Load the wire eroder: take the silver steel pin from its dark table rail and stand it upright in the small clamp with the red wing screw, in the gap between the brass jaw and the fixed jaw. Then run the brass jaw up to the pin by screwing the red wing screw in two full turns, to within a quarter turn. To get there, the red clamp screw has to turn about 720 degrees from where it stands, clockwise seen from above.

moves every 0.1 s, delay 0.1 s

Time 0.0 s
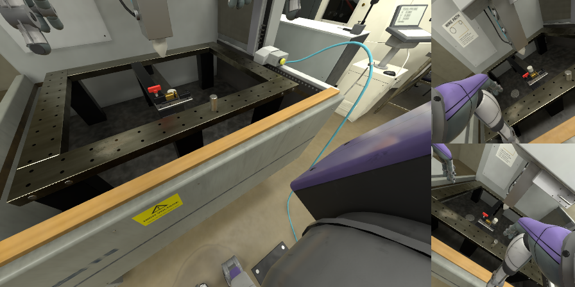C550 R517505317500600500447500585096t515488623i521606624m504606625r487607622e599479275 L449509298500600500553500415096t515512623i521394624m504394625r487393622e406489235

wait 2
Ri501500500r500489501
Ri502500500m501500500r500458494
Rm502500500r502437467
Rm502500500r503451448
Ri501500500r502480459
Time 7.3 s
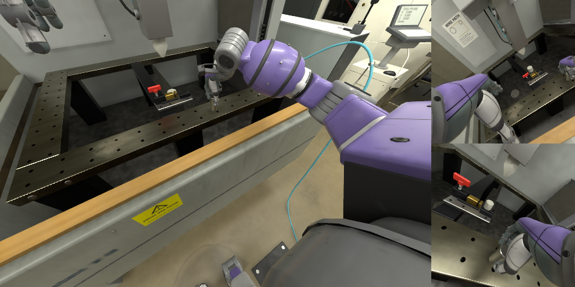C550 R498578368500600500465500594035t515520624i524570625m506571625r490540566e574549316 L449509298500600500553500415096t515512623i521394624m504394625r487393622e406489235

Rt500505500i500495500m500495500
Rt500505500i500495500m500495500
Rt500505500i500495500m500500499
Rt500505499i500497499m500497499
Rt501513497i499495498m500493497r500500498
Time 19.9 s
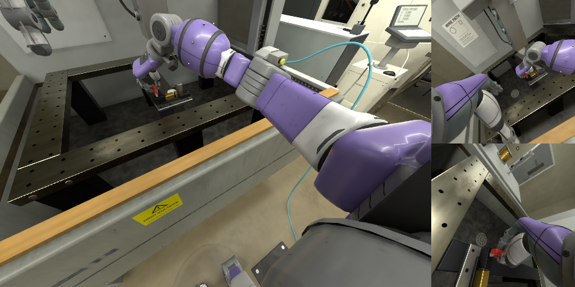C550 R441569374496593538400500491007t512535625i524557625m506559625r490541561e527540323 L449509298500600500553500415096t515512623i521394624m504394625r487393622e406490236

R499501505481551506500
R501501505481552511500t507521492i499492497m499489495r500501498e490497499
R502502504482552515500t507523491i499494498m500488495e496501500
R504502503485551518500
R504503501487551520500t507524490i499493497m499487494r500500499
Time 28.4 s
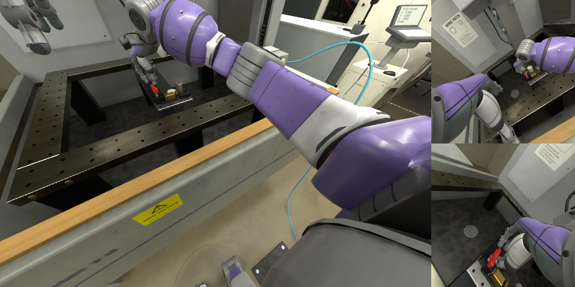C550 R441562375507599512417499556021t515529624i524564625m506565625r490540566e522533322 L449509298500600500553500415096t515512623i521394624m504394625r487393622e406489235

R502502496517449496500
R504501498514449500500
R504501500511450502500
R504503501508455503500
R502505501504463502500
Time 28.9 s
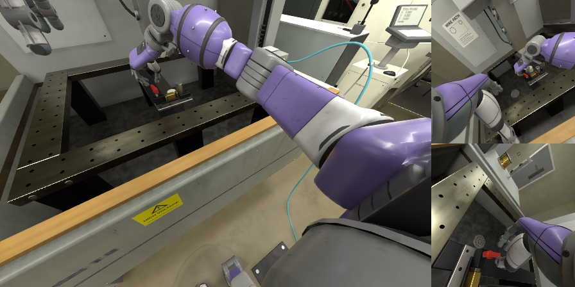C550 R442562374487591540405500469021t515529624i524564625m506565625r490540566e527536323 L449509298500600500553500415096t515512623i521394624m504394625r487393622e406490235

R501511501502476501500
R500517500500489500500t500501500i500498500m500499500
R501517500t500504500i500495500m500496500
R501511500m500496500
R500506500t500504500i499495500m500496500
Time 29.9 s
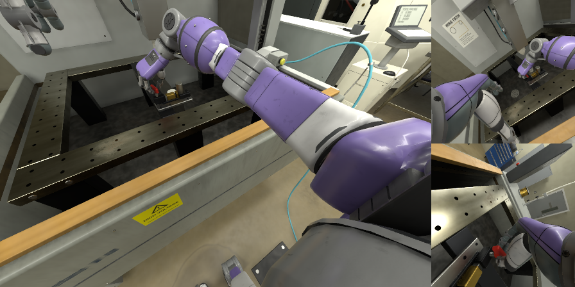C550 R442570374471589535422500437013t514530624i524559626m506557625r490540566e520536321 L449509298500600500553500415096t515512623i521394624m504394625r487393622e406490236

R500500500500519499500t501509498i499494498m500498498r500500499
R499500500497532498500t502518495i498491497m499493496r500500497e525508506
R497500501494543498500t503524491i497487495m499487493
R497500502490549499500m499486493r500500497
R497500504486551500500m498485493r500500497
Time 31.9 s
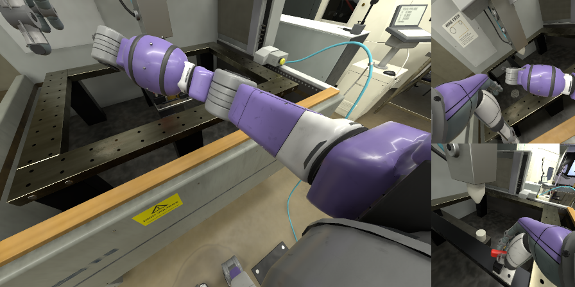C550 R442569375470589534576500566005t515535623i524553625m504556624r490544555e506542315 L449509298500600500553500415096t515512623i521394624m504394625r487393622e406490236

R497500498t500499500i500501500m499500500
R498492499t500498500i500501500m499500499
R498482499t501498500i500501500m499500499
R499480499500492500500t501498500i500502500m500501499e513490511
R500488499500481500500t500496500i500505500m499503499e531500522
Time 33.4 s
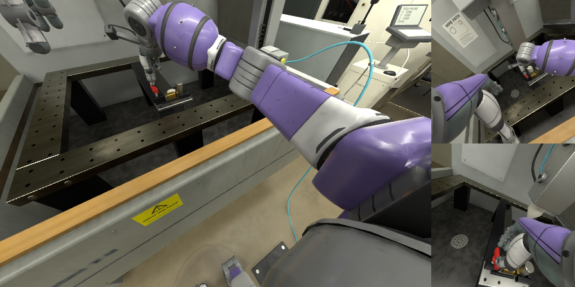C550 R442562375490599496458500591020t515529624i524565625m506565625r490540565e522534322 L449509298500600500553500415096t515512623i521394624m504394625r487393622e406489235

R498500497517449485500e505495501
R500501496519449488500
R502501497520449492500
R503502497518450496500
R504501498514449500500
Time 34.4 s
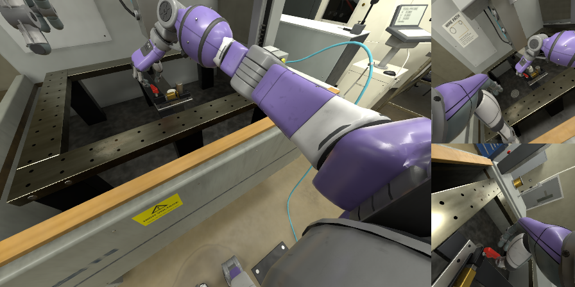C550 R442563375475589537417500445020t515529624i524565625m506565625r490540566e522534322 L449509298500600500553500415096t515512623i521394624m504394625r487393622e406489235

R500516500t500505500i500496500m500495500
R501512501m500495500
Rt500504500i500496500m500495500
R500502500t501499500i500496500m500495500
Ri500496500m500495500
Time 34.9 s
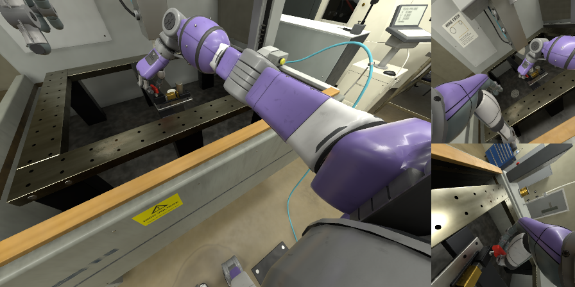C550 R442569374471589536422500437012t514533624i524561625m506559626r490540566e520536322 L449509298500600500553500415096t515512623i521394624m504394625r487393622e406489235

Rt501499500i500495500m500499499
Rt501509498i499498499m500497498
R500502501499508500500t503519494i498495497m499493496r500500497
R499501500499518499500t504527489i497490495m499488494
R498501500497532498500t504524491r500500497e525508505
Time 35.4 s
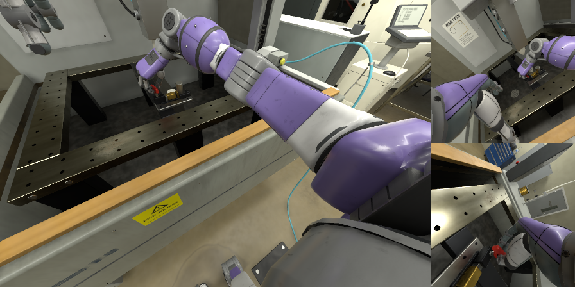C550 R442569374473589536420500440008t513534624i524558625m506557625r490541565e521537322 L449509298500600500553500415096t515512623i521394624m504394625r487393622e406490235

R497501500494543498500r500500497
R496500501490549499500m499487494
R496500503487550500500t506522491r500500497
R497500504483551503500
R499501505482550506500t507522491r500501497
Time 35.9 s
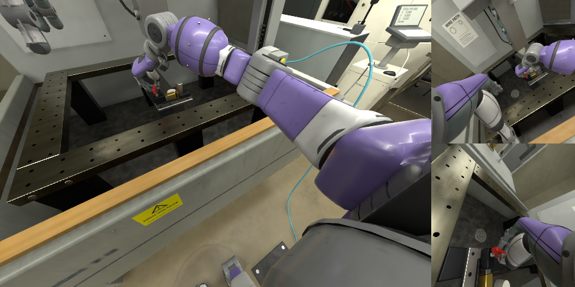C550 R441569374503594533400500509006t511536623i523557624m506557625r490541560e527537323 L449509298500600500553500415096t515512623i521394624m504394625r487393622e406489236

R501501505481550510500
R502502504482550514500i499494498m500487494e496500499
R503502503485545515500r500501499
R503503502490538514500
R502503501494523509500
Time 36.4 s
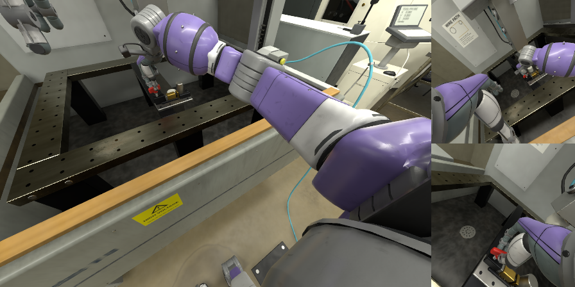C550 R442569375497600499442499581005t512537623i523555624m506557625r490542557e523536322 L449509298500600500553500415096t515512623i521394624m504394625r487393622e406489235

R500503500497510504500
hold
hold
R499502499t505519493i499495498m499489495r500501499
R499500499t502508497i500498499m500495498
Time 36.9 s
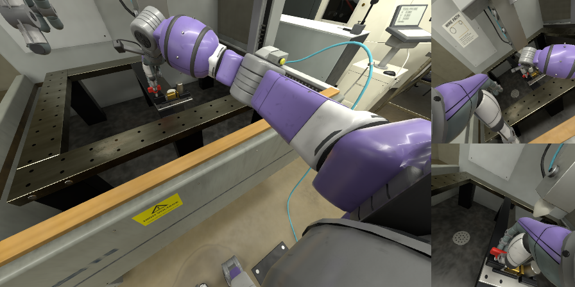C550 R442569375488599496461499592005t513536623i523555624m506557625r490542556e523538322 L449509298500600500553500415096t515512623i521394624m504394625r487393622e406490236

R499492499t500499500i500501500m501500500r500499500
R500483499t500499500i500501500m500501500r500499501
R503472495503499500500t500499500i500502500m500501500
R508468488505498499500t500498500i500502500m499502500
R517470478507498498500t501492501i500509501m500509500r500499504
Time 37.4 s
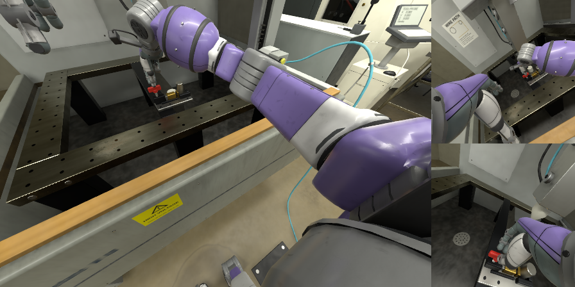C550 R442564375488599495460500592007t513535623i523557624m507558625r490542556e524535322 L449509298500600500553500415096t515512623i521394624m504394625r487393622e406489235

R524473470507497497500t502487501i501515501m500514500r500498506e531493506
R526481467507497497500t502483501i501519501m500517500r500498506e532495505
R523487470506498498500t501482500i501519500m500517500r500499505
R518494476504498498500t500482500i500518500m500517500
R513496483503498498500t500482500i500518500m500517500r500500502
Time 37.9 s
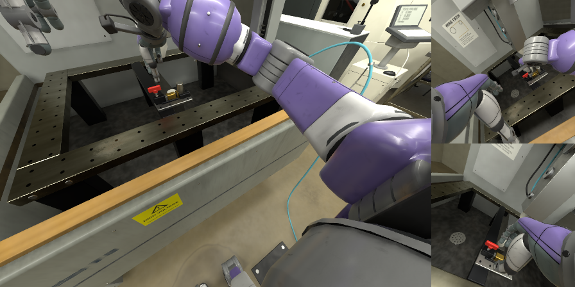C550 R453551361491599509456488589047t515516625i524579625m506578625r490540564e538533325 L449509298500600500553500415096t515512623i521394624m504394625r487393622e406490236

R507499491502499498500t500482500i500517500m500517500
Rt500483498i500515499m500517500
R500500500
R500500500
hold
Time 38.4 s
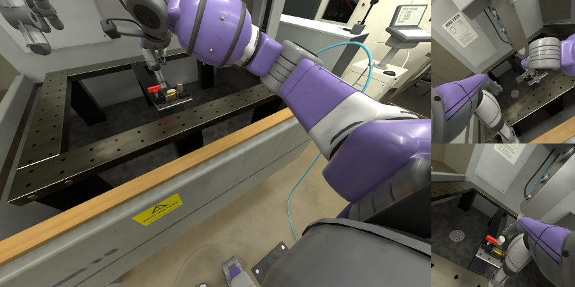C550 R456550356493599513454485588096t515491624i524605625m507604626r490540565e541533325 L449509298500600500553500415096t515512623i521394624m504394625r487393622e406490235

hold
hold
hold
hold
hold
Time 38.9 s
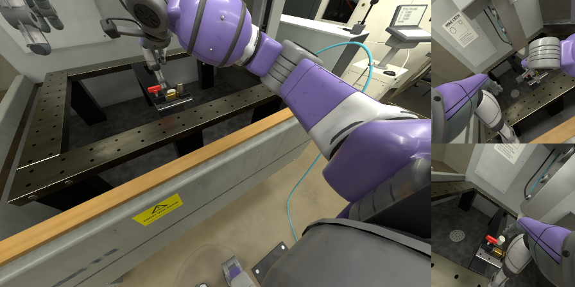C550 R456549356493599513454486588096t515488623i524606624m507606626r490540565e541533325 L449509298500600500553500415096t515512623i521394624m504394625r487393622e406490235

hold
hold
hold
hold
hold
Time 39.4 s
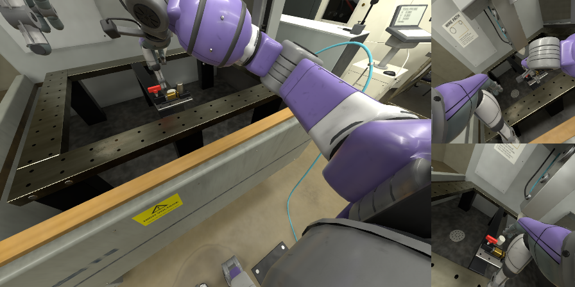C550 R456549356493599513454486588096t515488623i524606624m507606626r490540565e541533325 L449509298500600500553500415096t515512623i521394624m504394625r487393622e406490235

done
